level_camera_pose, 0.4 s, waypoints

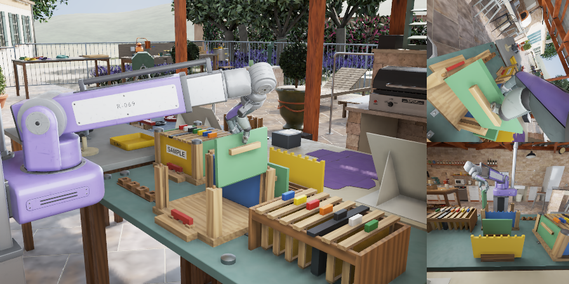R 86 314 1238, 26 93 27, -72 0 69, 7, tips 16 43 122, 21 65 123, 3 63 125, -12 69 120, -27 71 108. Base. Camera 1398, 0 25 97, 100 0 0
R522578560526593527428500569007t500500500i500500500m500500500r500500500l500500500 B500500500

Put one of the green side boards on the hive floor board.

R521580559526593527428500569000t501516492i500492498m501491497l500501500
